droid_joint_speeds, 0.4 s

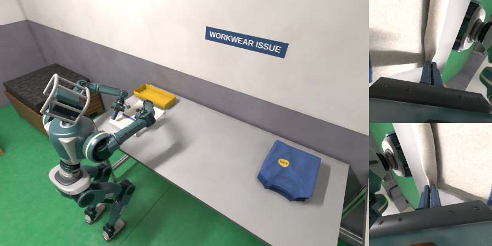R joints 101 16 -118 70 143 -104 -44, 403 -102 845, -73 0 -68, 68 0 -73, 4. L joints 103 24 -120 77 140 -102 -46, 395 147 840, -71 -1 -71, -71 0 71, 4. Torso joints 259. Base. Camera -340 -1067 1923, 62 43 -66, 58 -82 0

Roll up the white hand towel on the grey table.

[-0.10, -0.09, 0.01, -0.25, -0.02, -0.11, -0.11, 0.95, -0.10, -0.10, 0.00, -0.24, -0.01, -0.10, -0.09, 1.00, 0.000, 0.000, 0.000, 0.000]
